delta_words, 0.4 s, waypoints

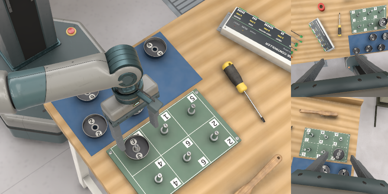R 47 1086 402, 16 97 -21, -79 0 -61, 92. L 266 922 788, 0 100 0, -79 0 -61, 128. Camera 1242, 6 91 42, 100 -6 0

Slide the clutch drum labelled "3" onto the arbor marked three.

R up 7 tipaway 0 L right 0 tipaway 0
